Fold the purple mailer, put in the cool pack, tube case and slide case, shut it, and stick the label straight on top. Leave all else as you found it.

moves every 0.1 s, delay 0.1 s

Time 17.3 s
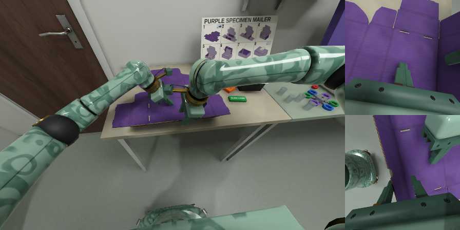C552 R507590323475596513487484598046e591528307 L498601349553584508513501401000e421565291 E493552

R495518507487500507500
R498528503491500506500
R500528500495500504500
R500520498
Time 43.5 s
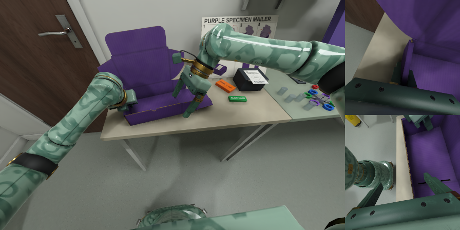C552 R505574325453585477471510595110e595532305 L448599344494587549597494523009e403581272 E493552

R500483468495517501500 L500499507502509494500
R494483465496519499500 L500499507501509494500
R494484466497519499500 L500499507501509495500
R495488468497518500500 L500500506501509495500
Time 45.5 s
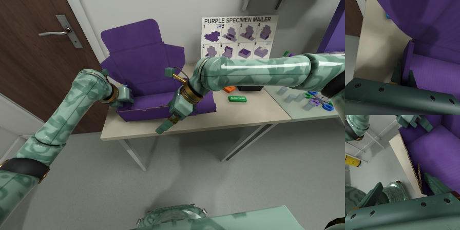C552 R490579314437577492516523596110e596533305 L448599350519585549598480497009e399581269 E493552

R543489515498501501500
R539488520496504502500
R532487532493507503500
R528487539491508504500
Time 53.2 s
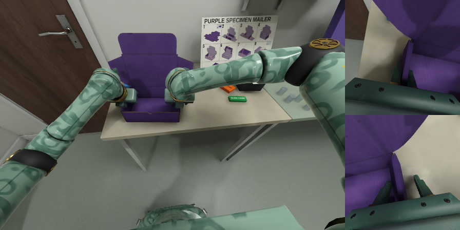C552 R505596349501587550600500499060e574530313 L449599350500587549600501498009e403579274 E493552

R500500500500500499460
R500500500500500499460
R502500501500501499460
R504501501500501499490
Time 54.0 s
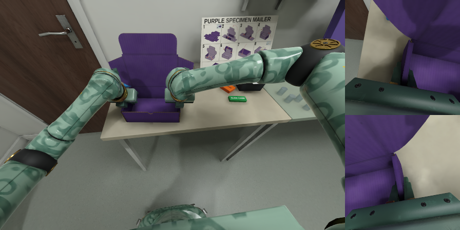C552 R505595349500587550600501499009e574530313 L449600350500587549600501498009e403579274 E493552

hold
R501500500500501499495
hold
hold
hold
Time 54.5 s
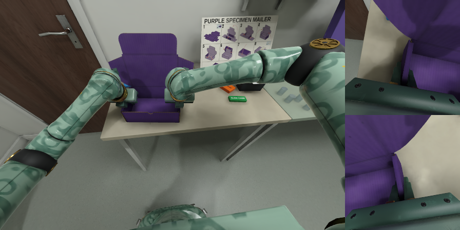C552 R505595349500587550600500499009e574530313 L449599350500587549600501498009e403579274 E493552

hold
R501502500500500499509
R501503500
R501508500
R500512500
R500512500
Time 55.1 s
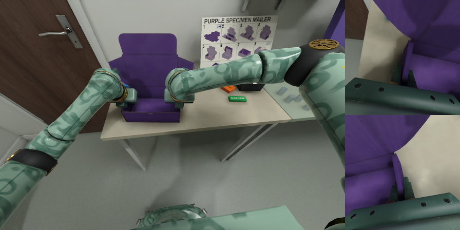C552 R504596349500587550600500499010e574530313 L449600350500588548600501498009e403579274 E493552

R499511500
R498510500
R497509500
hold
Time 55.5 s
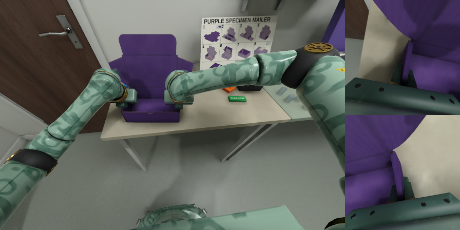C552 R504598349500587548600500499010e573532313 L449600350500588548600501498009e403579274 E493552

R497509500502501499500
hold
hold
R499505500502501499505 L501484500502500499540
R500502500 L500470499502499499540
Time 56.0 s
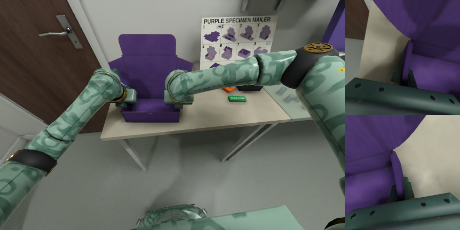C552 R504598349500588548600501499009e573532313 L448600350500588548600501498009e403579274 E493552

R501500501 L497462495502499499540
R502498501 L492464491501500500520
R504498501 L484465486
R507499500 L478470484499501500500
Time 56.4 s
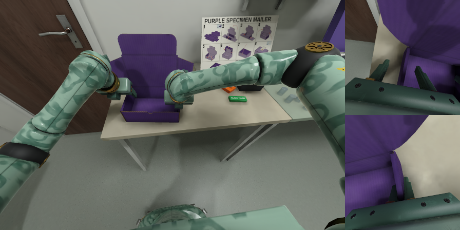C552 R504598349500587549600500499009e573531313 L446584347500587550600500499069e400573277 E493552

R517499499501498499500 L472482493498498499500
R527500499501496499500 L469495506497494499500
R532500499500495500500 L468503513496492499500e495498497
R533501499500495500500 L467504513496492499500e497498499
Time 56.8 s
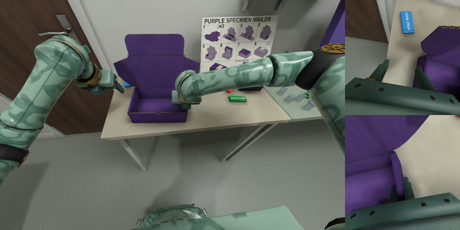C552 R513598348499587549600500502009e580531311 L434578346498588547600499504069e392567275 E493552

R532500498501496499500 L467503512496492499500e496497499
R531500498501496499500 L468502513496492499500
R525501499 L472503518496490499500
R517501500500498500500 L477504523495488499500
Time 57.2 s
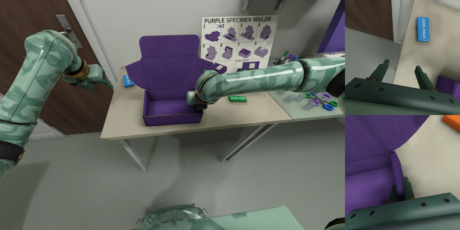C552 R526597348496587549600500509009e595532305 L421580352495591541599498516069e391565275 E493552

R508501500 L482506529493485499500
L487506532493484499500
L489506534493484499500
L490505532493484499500
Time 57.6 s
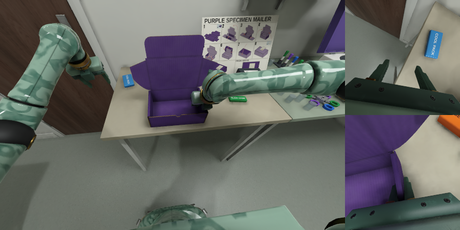C552 R529598348495587549600500510009e600532303 L413582365489595530593499537069e398560283 E493552

L494503519496490499500
hold
L500499501
R500500500
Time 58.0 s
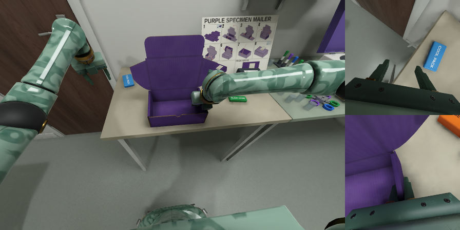C552 R529598348495587549600500510009e600532303 L411583371487596523588500548069e407552291 E493552

hold
hold
hold
R499500499 B501500499
R497500498501499499500 B503500497
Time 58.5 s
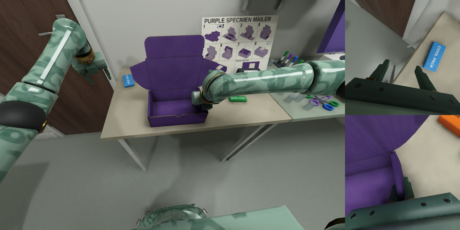C552 R529598348495587549600500510009e600532303 L411583372487596524588500548069e407552291 E493552

R494500496501498499500 B505500494
R490500494501498500500 B508500490
R488500492501497500500 L500500499 B511500487
R486500490501497500500 B513500485
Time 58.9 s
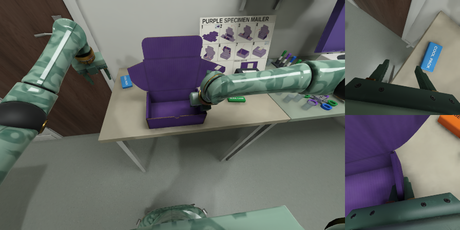C552 R527597346494587549599500512009e598532304 L411583372487596524588500548069e407552291 E493552

R485500489501497500500e488497506 B514500484
R484500489501496500500 B514499483
R484500489501496500500 B514499483
R486500488501497500500 B514500483
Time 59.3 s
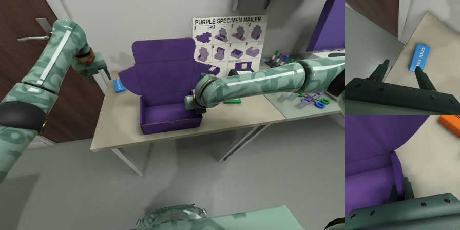C552 R520597341492587548599500517009e594531306 L411583372487596524588500548069e407553290 E493552

R487500489501497500500 B514500483
R488500490501497500500 B512500485
R490500492501497500500 B510500489
R493500494 B508500492
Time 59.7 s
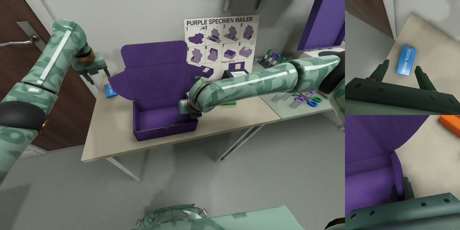C552 R515598337490587548598500521009e590531308 L411584372487596523588500548069e407553290 E493552

R495500497 B505500495
R498499499
R500499500502500500500
hold
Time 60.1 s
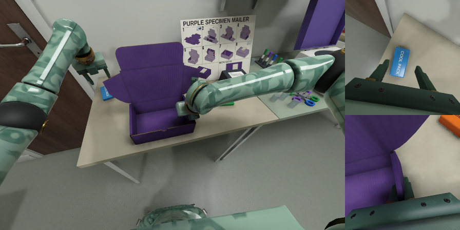C552 R512598335489587547597500523009e588531308 L411584372487596523588500548069e407553290 E493552

hold
R500500500500500500500 L500502500500500500506
L499512498
L499523497500501500500
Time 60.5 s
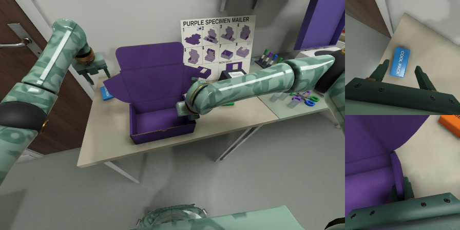C552 R512598335489587547597500523009e588531308 L411584372487596524588500548076e407553290 E493552

L498529498
L498530498
L499526498
L500521499
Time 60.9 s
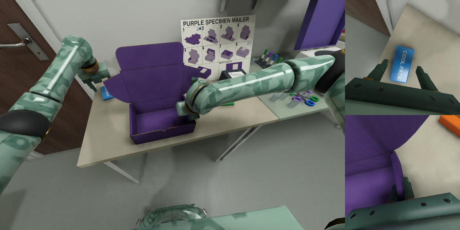C552 R512598335489587547597500523009e589531308 L410595371487596523588500547075e406559288 E493552

L500512499
hold
hold
hold
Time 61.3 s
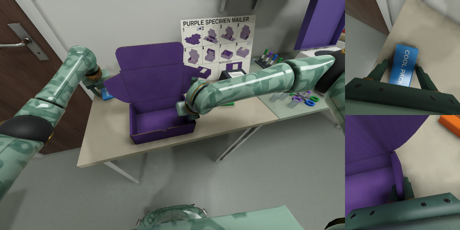C552 R512598335488587547597500523009e589531308 L410601371488596524588500547075e406561287 E493552

L500500500500500500475
L500497500
L500478499
L502460496
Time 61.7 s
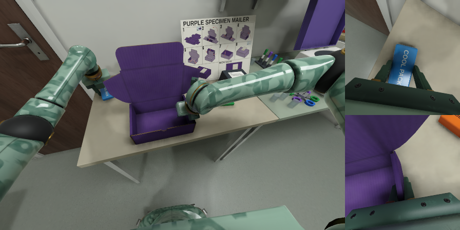C552 R512598335489587547597500523009e589531308 L410600370487596523588500547055e406561287 E493552

L506463478500501500500
L510478458500502500500
R500499499 L511489448e466513473
L513490447499502500500
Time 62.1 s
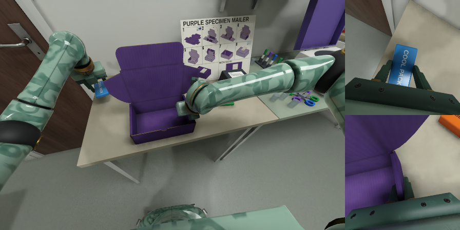C552 R512598335489587547597500523009e589531308 L413587359488596525589500545055e400561283 E493552

L514490446
L514490445498502499500
L514491445498502499500
L515491445498502500500e474484478
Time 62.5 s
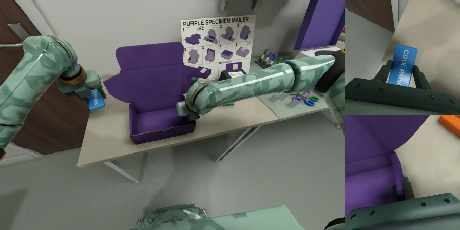C552 R512598335488587548597500523009e589531308 L419583337488596525590500543055e386560272 E493552

L521492451498502500500
L529493458499502500500
L539493468499502499500
L548494475499503499500e512476523
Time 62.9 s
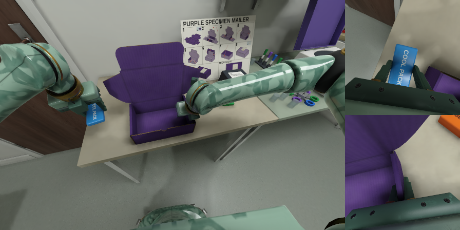C552 R512598335489587548597500523009e589531309 L429580318488596526591500541055e378553266 E493552

L553495481499503499500e519471530
L553496487499504500500
L554497497499506499500
L555499508499507499500e541488534
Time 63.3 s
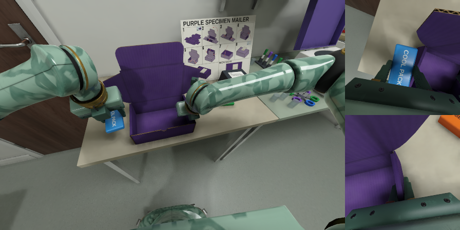C552 R512597335489587548597500523009e588531309 L450578312490596525593501536055e386543278 E493552

L555501513500507499500e545493531
L552503513500507499500e543502525
L537518509500506499500e532519514
L520534506e518535503
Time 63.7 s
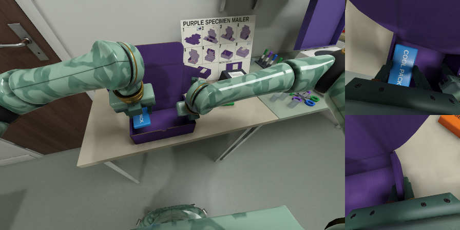C552 R512597335489587548597500523009e588531308 L472579317492596525597501526055e403540291 E493552

L506543510
L499541515
L497532511
L498521504
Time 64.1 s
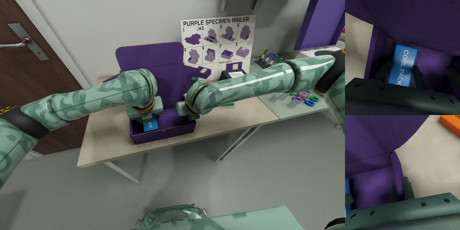C552 R512598335488587547597500523009e589531308 L474596322493597525597500525055e409555290 E493552

L499510500501500500500
hold
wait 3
L500500500
B500499501
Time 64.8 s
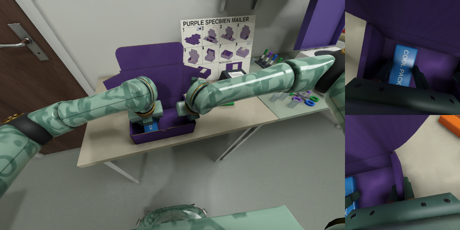C552 R512598335489587547597500523009e588531308 L474600322493596526597500525055e409560288 E493552

R499499501 L499500501 B499498502
R498499501501501500500 L498500502500501500500 B498496503
R498499502 L498500502 B497494504
R498499502 L498499503500501500500 B496492505
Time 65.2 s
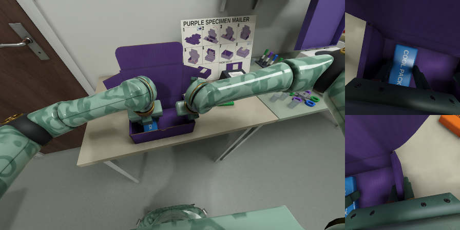C552 R512598335489588547598500522009e588531309 L473600323493596527597500524055e408560289 E493552

R498499503501501500500 L497499504499502500500 B496491506
R497499503501502500500 L496499505 B495490507
R496499504 L495500506500501500500e499506497 B494489508
R496499503501502500500 L495500506501502500500 B494488509
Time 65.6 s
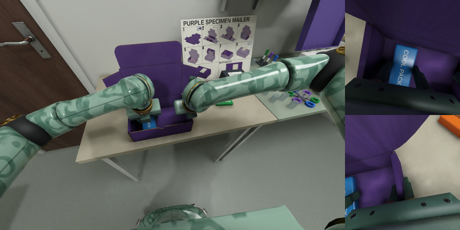C552 R511598337490588547598501520009e586531309 L472600325494596526598500522055e407561288 E493552

R496499503 L495499506 B494486509
R495499505501502500500 L494499507500502500500 B493486510
R495499505501502500500 L495500507500502500500 B493485510
R495499504501502500500 L494499507500502500500 B493485510
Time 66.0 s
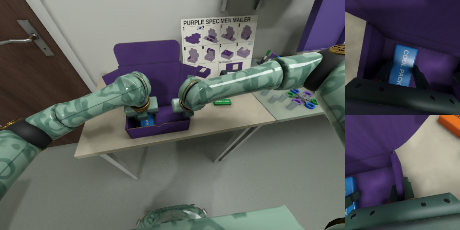C552 R508598339491588547599501517009e583531310 L469600328495596526598500519055e406563287 E493552

R495500504501502500500 L494499508500502500500 B493485510
R496500505 L495500508500502500500 B493486510
R496499505501501499500 L495499507500502500500 B493486510
R496499505501502499500 L495499507500502500500 B493486510
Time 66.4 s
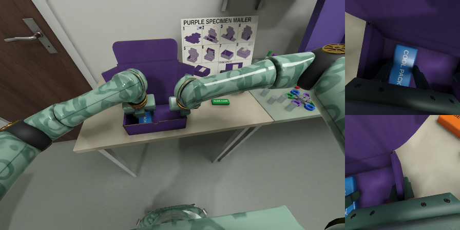C552 R506598341493588548599501514009e580531311 L467600332496596526599500516055e406563286 E493552

R496499504501502500500 L495499506500502500500 B494486510
R496499503 L496500506 B494487509
R497500504501501500500 L496500506500501500500 B495489508
R497499503 L497499505500502500500 B495491507
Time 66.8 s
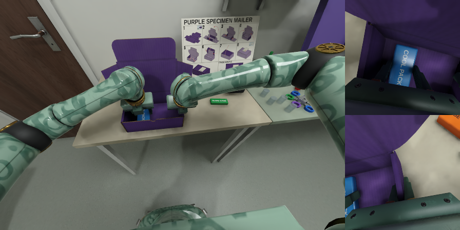C552 R505598343494588548599501511009e578531312 L465600335496596526599500514055e405564286 E493552

R498499503501501500500 L497499504 B496492506
R498500502 L497500503 B497493505
R499499502 L498499502 B498494503
R499499501501500499500 L499499502500501500500 B498496502
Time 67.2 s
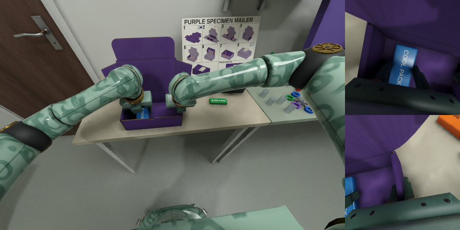C552 R504598344494587548599501510009e576531312 L464600336497596526599500512055e405564285 E493552

R499499500
hold
hold
hold
